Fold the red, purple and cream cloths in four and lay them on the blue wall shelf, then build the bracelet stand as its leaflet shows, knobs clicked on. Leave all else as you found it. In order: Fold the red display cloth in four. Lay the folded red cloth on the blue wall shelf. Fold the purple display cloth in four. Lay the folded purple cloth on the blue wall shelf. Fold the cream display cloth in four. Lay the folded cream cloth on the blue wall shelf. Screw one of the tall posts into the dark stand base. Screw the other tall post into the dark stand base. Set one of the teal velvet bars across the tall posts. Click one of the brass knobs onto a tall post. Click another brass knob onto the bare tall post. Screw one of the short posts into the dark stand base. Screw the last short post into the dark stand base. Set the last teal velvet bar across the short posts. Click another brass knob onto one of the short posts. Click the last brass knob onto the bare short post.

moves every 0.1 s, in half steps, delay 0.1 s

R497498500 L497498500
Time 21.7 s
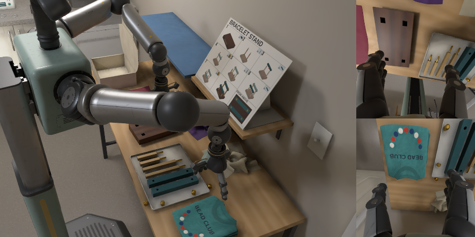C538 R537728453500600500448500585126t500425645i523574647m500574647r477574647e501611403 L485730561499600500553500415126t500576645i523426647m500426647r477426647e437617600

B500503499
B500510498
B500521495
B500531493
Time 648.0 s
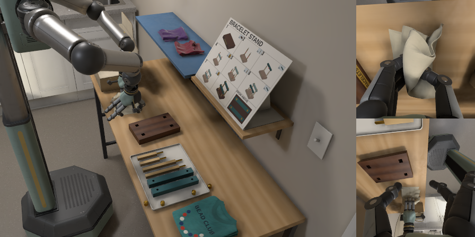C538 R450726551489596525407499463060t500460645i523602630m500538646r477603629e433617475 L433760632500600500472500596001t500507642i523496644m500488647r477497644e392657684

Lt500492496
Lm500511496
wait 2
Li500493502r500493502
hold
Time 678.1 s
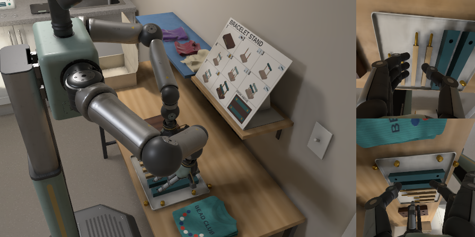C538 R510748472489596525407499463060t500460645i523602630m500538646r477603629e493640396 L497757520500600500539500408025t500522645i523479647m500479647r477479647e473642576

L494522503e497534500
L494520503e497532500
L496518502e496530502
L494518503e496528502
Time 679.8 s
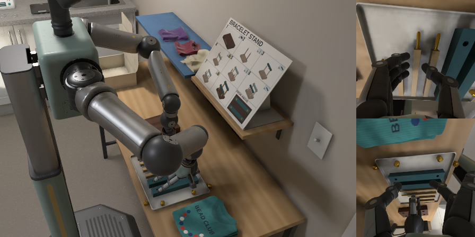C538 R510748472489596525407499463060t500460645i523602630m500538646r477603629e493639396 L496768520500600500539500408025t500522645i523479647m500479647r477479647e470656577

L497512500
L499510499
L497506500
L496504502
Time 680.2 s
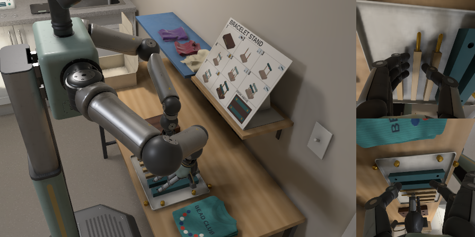C538 R510748472489596525407499463060t500460645i523602630m500538646r477603629e493639396 L496770520500600500539500408025t500522645i523479647m500479647r477479647e470659577

hold
L499500501
L499500501
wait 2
Lt500497500i500504500m500504500r500504500
Lt500496500i500505500m500505500r500505500
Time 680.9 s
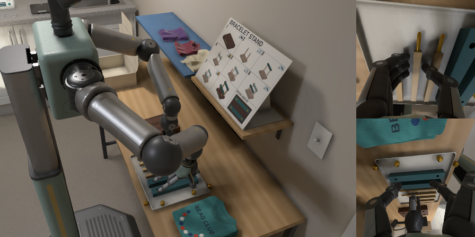C538 R510748472489596525407499463060t500460645i523602630m500538646r477603629e493639396 L496771521500600500539500408025t500522645i523479647m500479647r477479647e470659577

Lt500496500i500505500m500505500r500505500
Lt500496500i500505500m500505500r500505500
Lt500496500i500505500m500505500r500505500
Lt500496500i500505500m500505500r500505500
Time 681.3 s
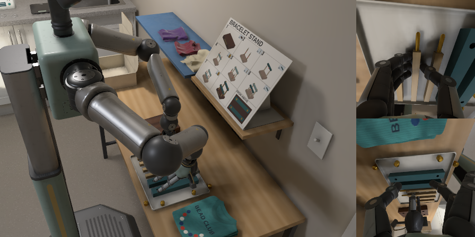C538 R510748472489596525407499463060t500460645i523602630m500538646r477603629e493639396 L496771521500600500539500408015t500518645i523485647m500485647r477485647e470659577

Lt500501500i500501500m500506500r500505500
Lt500493497i500504498m500504498r500504498
Lt500477489i500512495m500511495r500511495
Lt500464478i500519491m500517491r500517491
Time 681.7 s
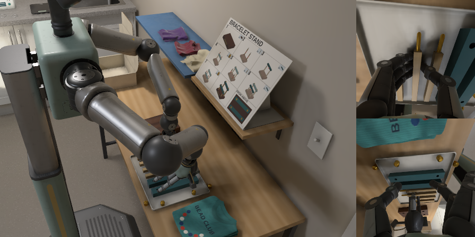C538 R510748472489596525407499463060t500460645i523602630m500538646r477603629e493639396 L496771521500600500539500408012t500518645i523487646m500488647r477488647e470659577

Lt500463475i500520490m500520490r500519490
Lt500464476i500521490r500520490
Lt500465477m500521490
Lt500466478
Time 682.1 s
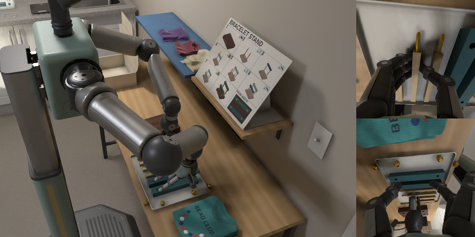C538 R510748472489596525407499463060t500460645i523602630m500538646r477603629e493639396 L496771521500600500539500408009t500515643i523487646m500488646r477488646e470659577

Lr500521490
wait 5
L497494500
L497488500
L499476501
L499466501
L497454503500498500500
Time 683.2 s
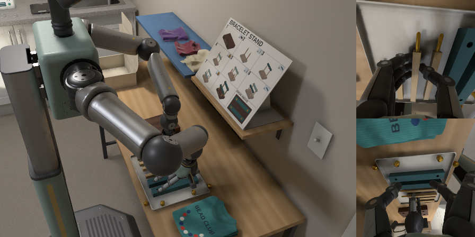C538 R510748472489596525407499463060t500460645i523602630m500538646r477603629e493639396 L496769521500600500539500408009t500515643i523487646m500488646r477488646e470658578

L494448503501494501500
L492446509500490500500
L486448517500486500500
L481450529500486500500
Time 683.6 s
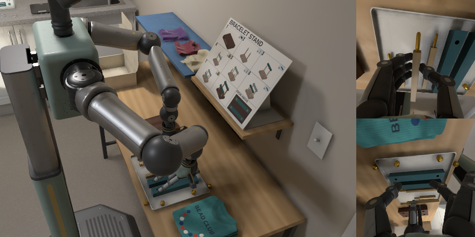C538 R510748472489596525407499463060t500460645i523602630m500538646r477603629e493639396 L495758521500600500543500410009t500515643i523487646m500488646r477488646e471652581

L477452536500484500500
L476456538500484500500
L477458536500484500500e493464540
L476460535501480501500e494454533
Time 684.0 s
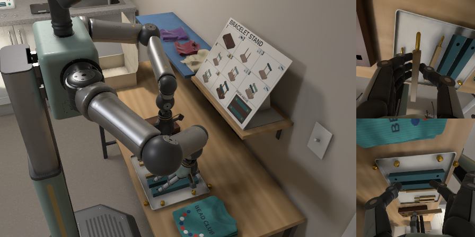C538 R510748472489596525407499463060t500460645i523602630m500538646r477603629e493639396 L491748528501600500554500416009t500515643i523487646m500488646r477488646e469647591

L475462532501474501500e491460533
L475464532500470500500e488478536
L477466530499470501500e488470533
Re506498503 L478474526499474501500e492464520
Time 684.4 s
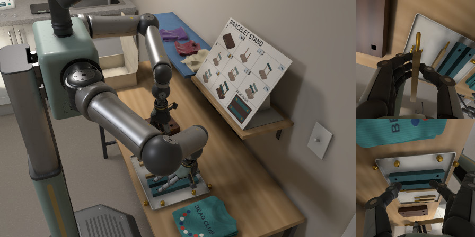C538 R510748472489596526407499463060t500460645i523602630m500538646r477603629e493639396 L486740535501600500568500427009t500515643i523487646m500488646r477488646e467639599

Re500506500 L482480519500478500500e495474514
L488488513500486500500
L493490507500492500500
L493496504
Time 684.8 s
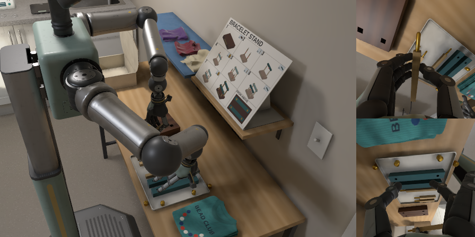C538 R510748472489596525407499463060t500460645i523602630m500538646r477603629e493640395 L483736539500600500579500439009t500515643i523487646m500488646r477488646e466633603

hold
hold
hold
L494496503493486504500
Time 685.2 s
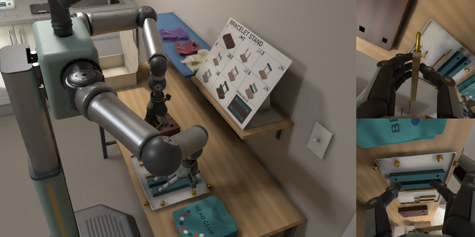C538 R510748472489596525407499463060t500460645i523602630m500538646r477603629e493640395 L483735540500600500580500440009t500515643i523487646m500488646r477488646e465633603

L489492506488472510500t500466479i500522489m500522489
L486490509483466512500
L487488507483468512500
L486490506483468512500
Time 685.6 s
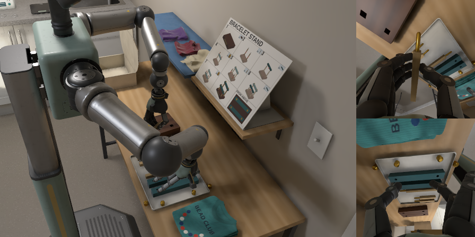C538 R510748472489596525407499463060t500460645i523602630m500538646r477603629e493640395 L481734541494599490590501457009t500515643i523487646m500488646r477488646e462635610

L487490505483468512500
L489492506485466513500
L489492509485468516500
L489492509485470516500
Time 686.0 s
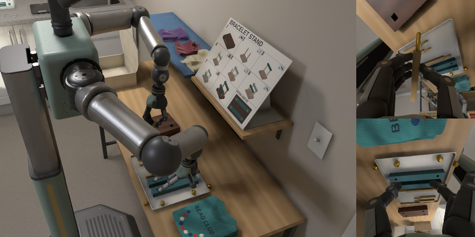C538 R510748472489596525407499463060t500460645i523602630m500538646r477603629e493640395 L479732541489597477598506480009t500515643i523487646m500488646r477488646e456639619

L489492509486468515500
L490492510488468516500
L490494510486470517500
L492494509486470517500
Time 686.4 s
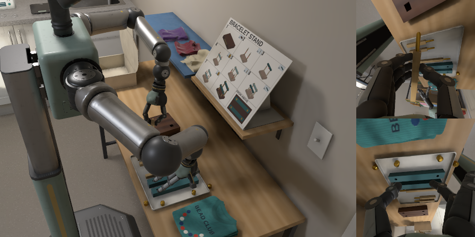C538 R510748472489596525407499463060t500460645i523602630m500538646r477603629e493640395 L477731543484592464598518502009t500515643i523487646m500488646r477488646e449643627

L492494509488470519500
L493494510488470519500
L492496512488470519500e468512525
L493496513488470519500
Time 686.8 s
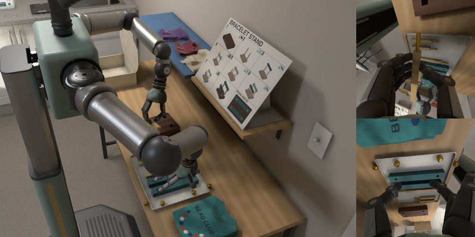C538 R510748472489596525407499463060t500460645i523602630m500538646r477603629e493640395 L476730544481586452592532522009t500515643i523487646m500488646r477488646e443648632

L493496513488470522500
L493498513488470522500
L495498511488472522500
L493498513488472522500
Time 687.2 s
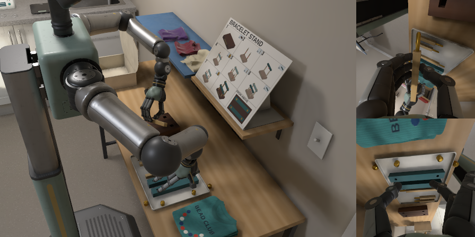C538 R510748472489596525407499463060t500460645i523602630m500538646r477603629e493640395 L475729547481578440579548538009t500515643i523487646m500488646r477488646e436651637

L495496514488472522500
L495496514488472522500t500467480r500522489
L493498513489474523500
L495498514488474524500
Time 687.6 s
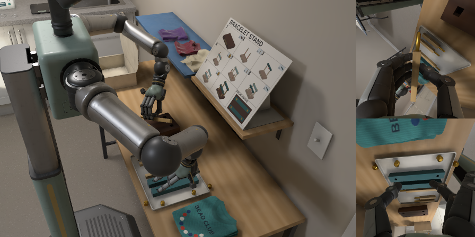C538 R510748472489596525407499463060t500460645i523602630m500538646r477603629e493640395 L474728549482569430560564548009t500515643i523488646m500488646r477488646e429655641

L496498513488474524500
L498498514488474524500
L495498514488474524500
L493500516489474526500
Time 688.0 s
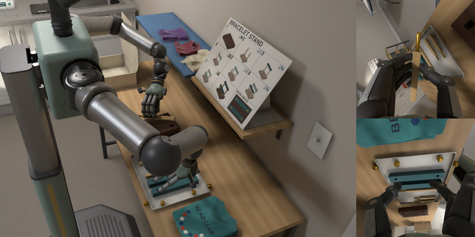C538 R510748472489596525407499463060t500460645i523602630m500538646r477603629e493640395 L474728552485559421537578551009t500515643i523488646m500488646r477488646e422659643

L495500514489474526500
L498500514487476526500
L498500514487476526500
L496500516488476527500
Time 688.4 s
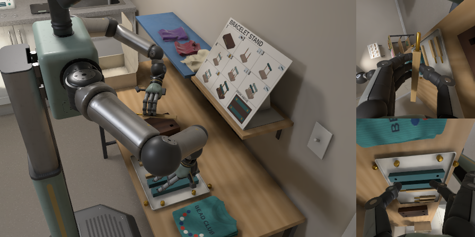C538 R510748472489596525407499463060t500460645i523602630m500538646r477603629e493640395 L474728555489549414511587548009t500515643i523488646m500488646r477488646e416663644

L496500516488476527500
L499500516488478527500
L499500516488478527500
L501500517488478527500
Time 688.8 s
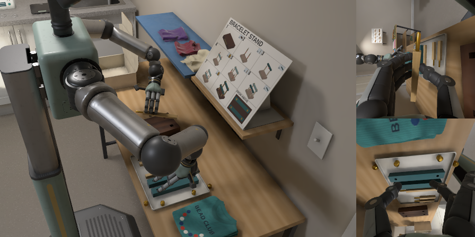C538 R510748472489596525407499463060t500460645i523602630m500538646r477603629e493640395 L474728558495540408485590540009t500515643i523487646m500488646r477488646e409666645

L502500518485478527500
L502500518485478527500e482508502
L502500518487480529500e480508501
L505500518487480529500e480514498
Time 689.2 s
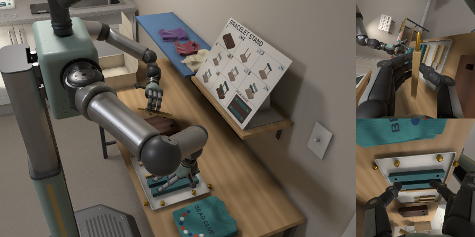C538 R510748472489596525407499463060t500460645i523602630m500538646r477603629e493640395 L475728562503530405460588527009t500515643i523488646m500488646r477488646e404669646

L506500517485480527500
L505500518485480527500
L506500520487480529500
L508500518485480530500
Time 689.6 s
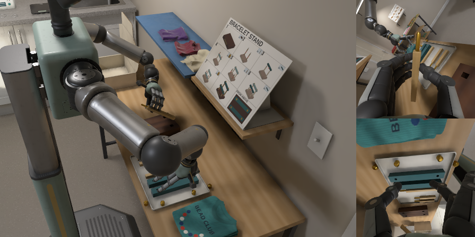C538 R510748472489596525407499463060t500460645i523602630m500538646r477603629e493640395 L476728566512522403439579510009t500515643i523488646m500488646r477488646e399672645

L509500517484480529500
L510500515484482529500
L512500517484482529500
L513500515482482527500
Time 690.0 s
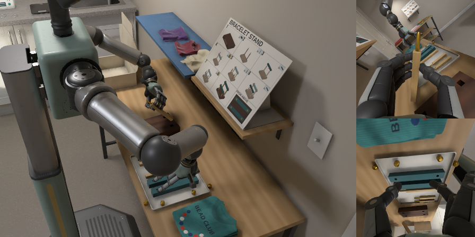C538 R510748472489596525407499463060t500460645i523602630m500538646r477603629e493640395 L479728570522514403423563492009t500515643i523488646m500488646r477488646e394676644

L513502515482482527500
L515502517484484529500
L516500518483484530500
L519502518481484529500
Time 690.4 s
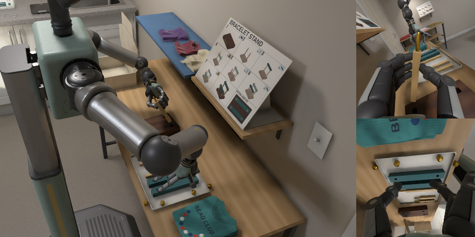C538 R510748472489596525407499463060t500460645i523602630m500538646r477603629e493640395 L483729574531508405413543475009t500515643i523488646m500488646r477488646e391680642

L522504518481484529500t500467481m500523488
L525502518482484527500
L525502518481484529500
L526504519480484527500
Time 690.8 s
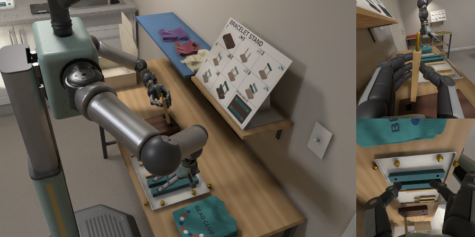C538 R510748472489596525407499463060t500460645i523602630m500538646r477603629e493640395 L489729578541503409410519460009t500515644i523488646m500488646r477488646e389685639

L526504519481486526500
L517500511489492517500
hold
L499498499500498500500
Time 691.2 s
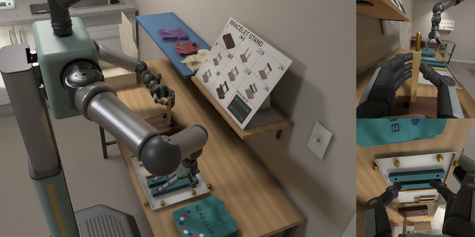C538 R510748472489596525407499463060t500460645i523602630m500538646r477603629e493640395 L493730581548500412412500452009t500515644i523488646m500488646r477488646e388689636

hold
hold
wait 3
L497500497
hold
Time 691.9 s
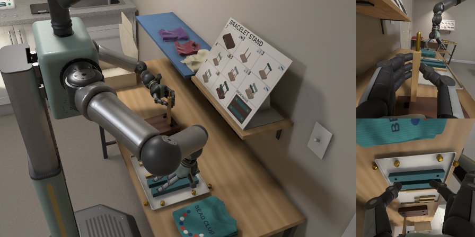C538 R510748472489596525407499463060t500460645i523602630m500538646r477603629e493640395 L493730581549500413413500451009t500515644i523488646m500488646r477488646e388689636

hold
hold
L499498501
L500498503
L503500506
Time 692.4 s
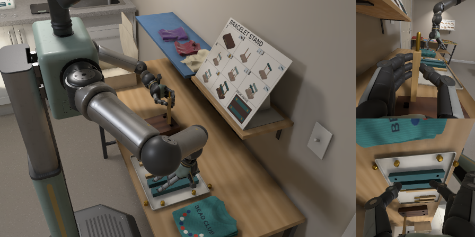C538 R510748472489596525407499463060t500460645i523602630m500538646r477603629e493640395 L493730581549500413413500451009t500515644i523488646m500488646r477488646e388689636

L507502507
L509504508500498500500
L507506510500496500500
L506508508
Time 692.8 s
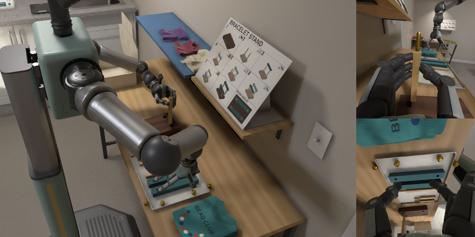C538 R510748472489596525407499463060t500460645i523602630m500538646r477603629e493640395 L495731583550500413413500450009t500515644i523488646m500488646r477488646e390689636

L506510505500498497500
L504512504
L501512501500498500500
L501512501
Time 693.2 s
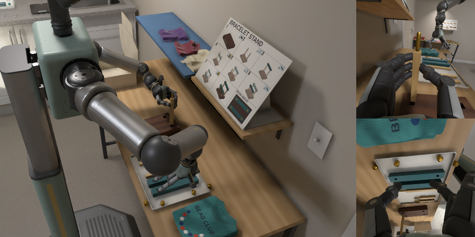C538 R510748472489596525407499463060t500460645i523602630m500538646r477603629e493640395 L497734584551500414414501449009t500515644i523488646m500488646r477488646e391690635

L500510500
L499506499
L497504500
hold
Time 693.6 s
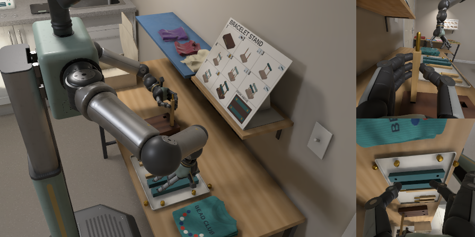C538 R510748472489596525407499463060t500460645i523602630m500538646r477603629e493640395 L497736584551500414414500449009t500515644i523488646m500488646r477488646e392691634

hold
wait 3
L499498501
hold
L499500501
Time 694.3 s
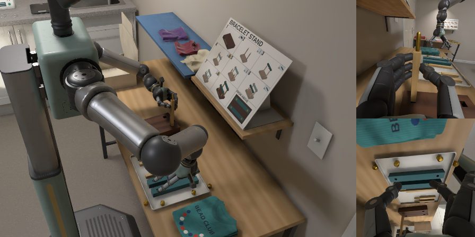C538 R510748472489596525407499463060t500460645i523602630m500538646r477603629e493640395 L497736584551500414414500449009t500515644i523488646m500488646r477488646e393691634

hold
L497500500
L497502500
L497504500
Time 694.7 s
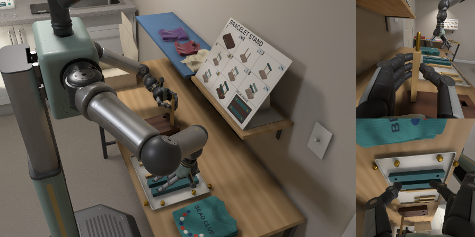C538 R510748472489596525407499463060t500460645i523602630m500538646r477603629e493640395 L497737584551500414414500449009t500515644i523488646m500488646r477488646e393691634

hold
L497502500
L497502500t500468482i500522489
hold
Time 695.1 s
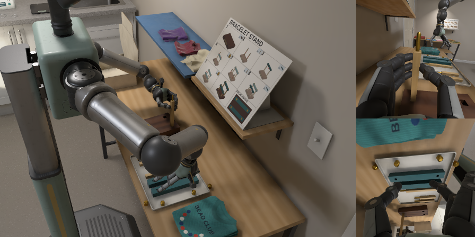C538 R510748472489596525407499463060t500460645i523602630m500538646r477603629e493640395 L497738585551500414414500449009t500515644i523488646m500488646r477488646e393691634

L499500499
hold
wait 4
L497500500
L497502500
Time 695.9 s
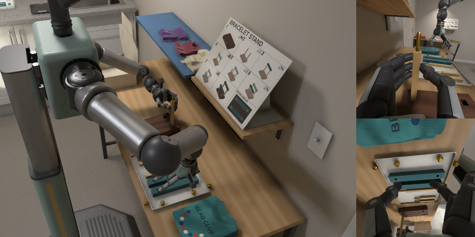C538 R510748472489596525407499463060t500460645i523602630m500538646r477603629e493640395 L497738584551500414414500449009t500515644i523488646m500488646r477488646e393691634

hold
L499502499
L499504499
L497504500
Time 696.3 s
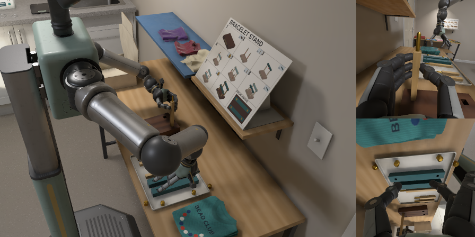C538 R510748472489596525407499463060t500460645i523602630m500538646r477603629e493640395 L497739584551500414414501449009t500515644i523488646m500488646r477488646e394692634

L497504500
hold
hold
hold
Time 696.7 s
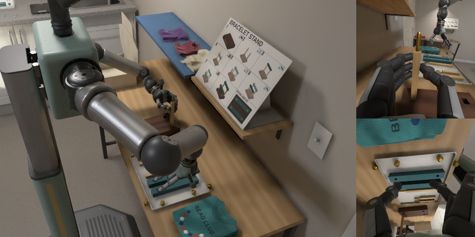C538 R510748472489596525407499463060t500460645i523602630m500538646r477603629e493640395 L497740584551500414414500449009t500515644i523488646m500488646r477488646e394692633

L497500500
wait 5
L499500499
L499502499
L497504500
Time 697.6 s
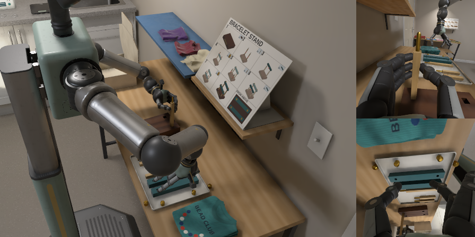C538 R510748472489596525407499463060t500460645i523602630m500538646r477603629e493640395 L497740584551500414414500449009t500515644i523488646m500488646r477488646e394692633

hold
hold
L499500499
hold
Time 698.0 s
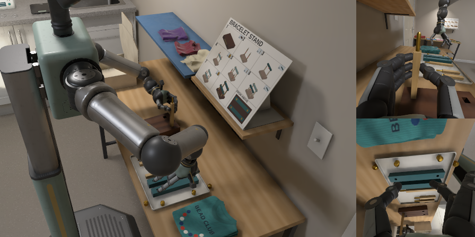C538 R510748472489596525407499463060t500460645i523602630m500538646r477603629e493640395 L497741585551500414414500449009t500515644i523488646m500488646r477488646e395692633

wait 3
L497500500
L497502500
L499504499
hold
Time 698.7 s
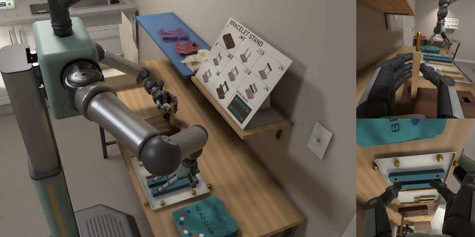C538 R510748472489596525407499463060t500460645i523602630m500538646r477603629e493640395 L497741585551500414414501449009t500515644i523488646m500488646r477488646e395692633

L497500500
hold
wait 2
L499500499
hold
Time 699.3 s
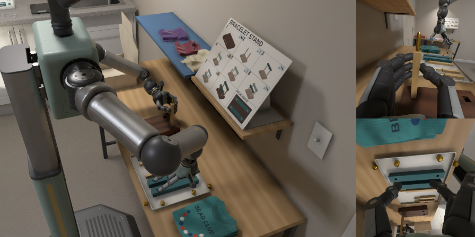C538 R510748472489596525407499463060t500460645i523602630m500538646r477603629e493640395 L497742585551500414414501449009t500515644i523488646m500488646r477488646e395692633

L499502499
L497504500
hold
hold
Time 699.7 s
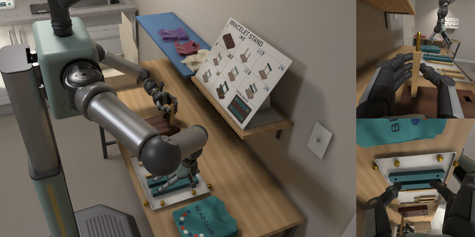C538 R510748472489596525407499463060t500460645i523602630m500538646r477603629e493640395 L497743584551500414414501449009t500515644i523488646m500488646r477488646e396693633

hold
L497500500
L497502500
L500502500
L500504500
L497506500
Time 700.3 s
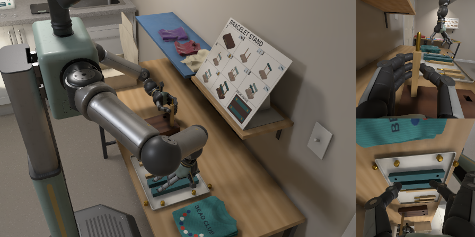C538 R510748472489596525407499463060t500460645i523602630m500538646r477603629e493640395 L497743585551500414414501449009t500515644i523488646m500488646r477488646e396693632

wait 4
L497506500
L497508500
hold
L497510500
L497512500
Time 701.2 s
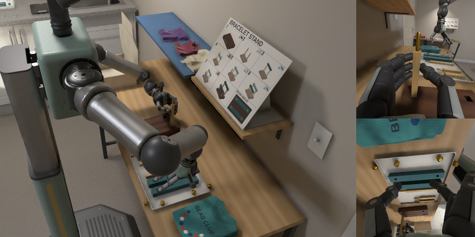C538 R510748472489596525407499463060t500460645i523602630m500538646r477603629e493640396 L497743585551499414414501449009t500515644i523488646m500488646r477489646e397693632

hold
L496514499
hold
hold
Lt500464476i500521490m500520490r500520490
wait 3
L497516500
hold
hold
